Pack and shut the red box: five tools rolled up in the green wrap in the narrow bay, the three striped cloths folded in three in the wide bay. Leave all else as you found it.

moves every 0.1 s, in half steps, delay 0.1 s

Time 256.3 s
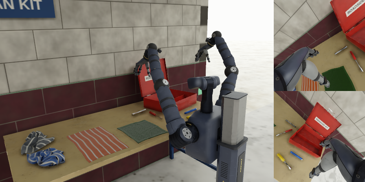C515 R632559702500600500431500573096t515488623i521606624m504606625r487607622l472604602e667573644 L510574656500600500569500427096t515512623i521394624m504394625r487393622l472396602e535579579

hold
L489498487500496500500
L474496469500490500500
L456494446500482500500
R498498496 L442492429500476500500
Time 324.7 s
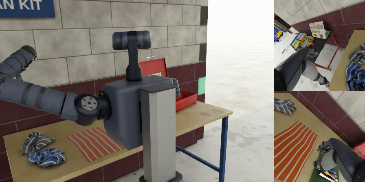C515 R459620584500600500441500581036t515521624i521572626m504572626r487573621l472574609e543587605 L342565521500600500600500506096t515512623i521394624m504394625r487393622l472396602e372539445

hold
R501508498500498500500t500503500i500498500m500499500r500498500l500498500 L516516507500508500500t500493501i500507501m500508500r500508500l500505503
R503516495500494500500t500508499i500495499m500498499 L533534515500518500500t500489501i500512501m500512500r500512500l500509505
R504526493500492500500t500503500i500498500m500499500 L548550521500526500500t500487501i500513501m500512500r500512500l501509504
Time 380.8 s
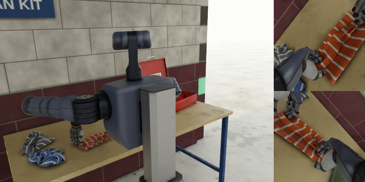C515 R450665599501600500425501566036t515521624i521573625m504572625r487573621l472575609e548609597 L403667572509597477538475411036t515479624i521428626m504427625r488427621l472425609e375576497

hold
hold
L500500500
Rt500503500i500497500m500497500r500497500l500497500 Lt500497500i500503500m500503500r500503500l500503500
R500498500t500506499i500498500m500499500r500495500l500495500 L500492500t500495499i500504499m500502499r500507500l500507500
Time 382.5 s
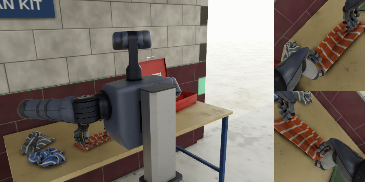C515 R449663596500600500421500562028t515525625i521568626m504569626r487569621l472570609e547608597 L413663563502600496551496414030t515475624i521430625m504431625r488430621l472428609e372579491

R500500496 L511500490505496503500
hold
hold
hold
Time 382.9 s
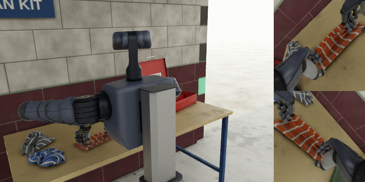C515 R449663595500600500420500561028t515525625i521568626m504569626r487569621l472570609e548608597 L415663561500600500553500415030t515475624i521430625m504431625r488430621l472428609e372581491

R500508500l500501500 L500508500t500501500i500499500m500499500r500499500l500499500
R500514500502498501500 L502516501502500501500
R502518501 L502518501
R502518501502500501500 L501516503502500501500
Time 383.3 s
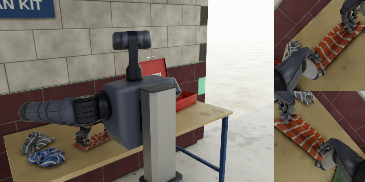C515 R449665595499600501420499560028t515525625i521568626m504569626r487569621l472571609e548609597 L415665561500600501553501415031t515476624i521430625m504430625r488430621l472427609e373582491

R502518501 L501518503
R500516500501500503500 L502518501502500501500
R500510500 L502510501
hold
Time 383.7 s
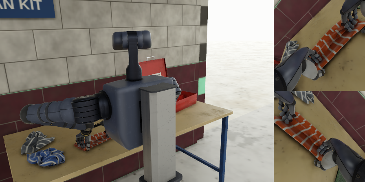C515 R449668595498600501420498560028t515525625i521568626m504569626r487569621l472571609e548611596 L415668562499600502553502415031t515476624i521430625m504430625r488430621l472427609e373585492

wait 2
Rt500499500i500501500m500501500r500501500l500501500 L500502500t500498500i500502500r500501500l500501500
R500504500 L500506500t501493499i500504499m500501500
L500508500t500498500i500501500r500505500l501506500
R501504498 L500510500t500502500r500500501l501500500
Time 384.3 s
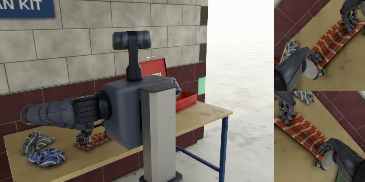C515 R449669595498600501420497560029t515525625i521569626m504569626r487570621l472572609e549611596 L415669562499600502553502415028t515474624i521432625m504430625r488430621l472428609e374586492

R500506500 L500512500r500499500
R500506500 Lt500504501i500498501
Rt501500500m500500499 Lm501499501
R500508500 Lt500504501
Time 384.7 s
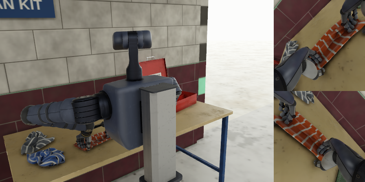C515 R449669595498600502420497560030t514525624i521569626m504569625r487570621l472572609e549611595 L415669562499600503553503415026t515473624i521433625m504431625r488431621l473428609e374586492

Rt501504499i500498499m500498499r500493500l500493500 Lt500501501i500501500r500506500l500506500
Rt501508499i500495499m500497500 L499510497t500496499i500503499m500501500l500507500
R499508502t502514497i500492499m500496500 Lt501489498i500506499m500503500
Rt503522493i499489497m500495498 Lt502482495i499510498m500505499r500502500
Rt502520493i499489497m500494498r500498500l500498500 Lt502483495i499510498m500505499l500501500
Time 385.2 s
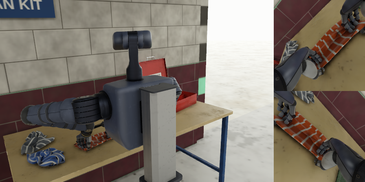C515 R449669595498600501420497560019t515532623i521565625m504566625r487563621l472565609e549612595 L415669562499600503553503415020t515469623i521435625m504433624r488436621l473434609e374586492

Rt499489503i500504501m500501501r500503500l500503500 Lt501490497m500504500r500503500l500503500
R501506498t498487505i500505502m500503502r500499500l500498500 L500510496i500505499m500503500r500504500l500504500
R502508501t499496502i500500501m500501501r500498500 Lt500497499
Rt501511497i500496499m500498500 Lt499499500i500504499r500503500l500503500
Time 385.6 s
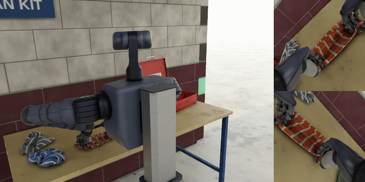C515 R449669595497600502420497560012t516535623i521561624m504563624r487563621l472566609e549612595 L415670562499600503553503415003t517457620i520441624m504438624r488439622l473437609e374587492

Rt501510497r500498500l501498500 Lt499502501i500502500m500500501
Ri500496499m500498500r500498500l501498500 L499512497t499499500i500504499m500501500
Rt500504499 Lr500501500
Rt501511496i500493498m500497500 Lt500492497i500507498m500503500
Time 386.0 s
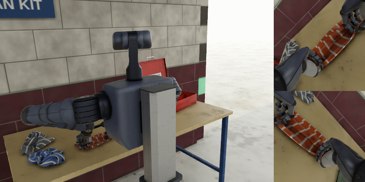C515 R449670595497600502420497560002t516543621i521558624m504561624r487559621l473561609e549612595 L415670563499600503553503415002t517458621i520442624m504439624r488442622l473440609e374587492

R500510500t501514494i500491497m500496499r500499500l500499500 Lt501487495i500509497m500504499
Rt502517492i499488496m500495499r500498500l500498500 L499510497t501483493i500512496m500505499l500501500
Rt502518491 Lt501482491i499513495m500506498r500501500
Ri499487496m500496499 L499512497t501482491i499514495r500502500l500502500
Rt502519491m500496499r500499501l500499500 Lt501481491m500506498
Ri500486495m501495498l500498500 Li500515495l500502500
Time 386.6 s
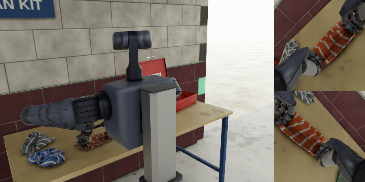C515 R448669595497600502420496560000t516544621i520558624m504558623r487557621l473559609e549612595 L416669562499600503553503415000t517456621i520442624m504442623r488444622l472442609e374587492

R502510501t503520490r500498500 Lr500501500
Ri500485495 Lt502480490i499516494m500506498r500502500
R502510501m500495498 L498512499l500501500
Rt502521490
Rl500499500 Lm501506498
Ri499485494m500495498r500499500
Rt502522489i499484494m500494498l500499500 Lt502479490i500516494l500501500
hold
Lr500501500
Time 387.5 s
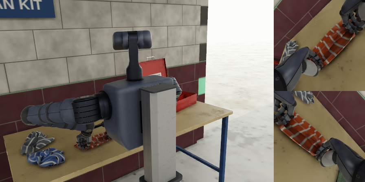C515 R448669595497600502420496560000t516544622i520558625m504557624r487554621l473556609e549612595 L416669562499600503553503415000t517457621i521443625m505443624r488447621l472445609e374587492

Rl500499500 Li499517494m500507498
R501502503r500499500 L498504499m500507497
R501488503499502495500 L496488502497500498500t501478489r500501500l500501500
R497468505497502493500 L491470507495502497500i498517493m500507497
R494448506496502495500 L491450511495502497500t502477489r500501500
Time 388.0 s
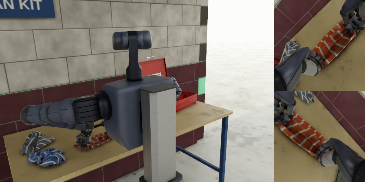C515 R449668595499600501420498560000t516544622i520558625m504556624r487553621l473555609e548611596 L415668563499600502553502415000t517457622i522443626m505443624r488448622l472445609e374586492

R496438507498504496500i500483493 L492440514496504500500m500507497l500501500e493452500
R499438506499508497500m500495498 L489440514497508501500i497517493m500508497r500501500e496454500
R496440507500510500500 L487442518500510500500e494454494
R493440508500510500500t502522489 L485444521500510500500t502477489
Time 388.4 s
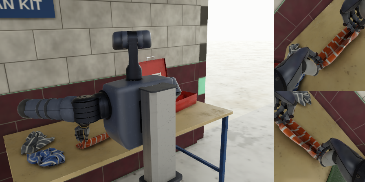C515 R448656596501600500422501563000t517545621i521559625m504555624r487553621l473555609e546606598 L413657565500600499550499413000t517456622i522443626m504443625r488449622l472447609e372577491

R495440509500510500500 L485444521500510500500i499519492
R496440507500508500500 L486442520500510500500l500501500
R496440507500508500500i499482493e486472512 L489442519500508500500t503476488m500508496r500501500
R496440507502506501500l500499500e488470512 L488442516502506501500
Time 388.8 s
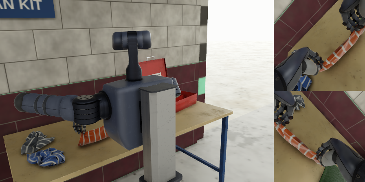C515 R447643598501600499427501569000t517545622i521559625m504555624r487553621l473555609e543602601 L410644570500600499543499410000t516455622i525445625m504445625r488449622l472447609e371568489

R497442505503504502500e492474509 L491442511504506500500i494516493r500501500l501501500
R498442503505502503500m501495498e495478509 L495440509506504501500m501508497
R497440505504500505500e495476509 L497440505505500503500
R497440505504500505500r500499500 L495440504505498503500t505478489
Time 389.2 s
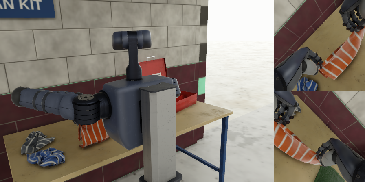C515 R446630599499600502430498571000t516545622i520559625m504555624r487553621l472554609e541596603 L408631573500600502539502408000t513454622i520444626m503445625r488450622l473448609e370561487

R497440505504500505500 L495438504505500503500i500519492
R498440503507500504500 L496440502507500504500e501468487
R499440502507500504500 L497440501508500502500r500501500e503468488
R502440501506500506500 L497438501508500502500t507477488e502472485
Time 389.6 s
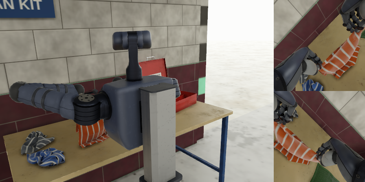C515 R445617600495600505430493571000t516545622i520559625m504555624r487552621l472554609e540591605 L407618574497600506540507408000t512455622i517444626m503444626r488450622l473449609e371555484

R503440499506500506500 L500438500507500504500e500474484
R503442499506500506500 L502440497507500504500e502474485
R502440497506500506500 L503438495508500502500
R503440495506500506500 L501438494510500503500
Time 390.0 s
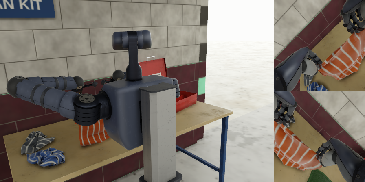C515 R445604601491599510430487570000t516545622i520559625m504555624r487552621l472554609e539585606 L407604574495599512539513409000t512455622i517444626m503444626r488451622l473449609e371549481

R503440495506500506500 L502438497509500505500
R502440497506500506500 L502440497507500504500
R502440497506500506500 L502440497507500504500e506472485
R502440497508500507500 L503440495508500502500e507472484
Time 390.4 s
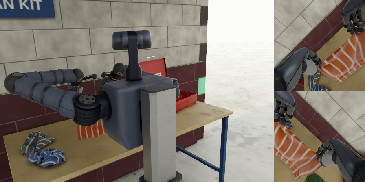C515 R445590600487598514431480570000t516545622i520559625m504555624r487552621l472554609e537580607 L408591574492598518539520410000t512455622i517444626m503444626r488451622l473449609e372544478

R503444495508500507500 L503440495510500503500
R503450495506500506500e499470502 L503448495507500504500
R502460497 L502458497505500503500
R502470501502500504500 L503470499503500502500
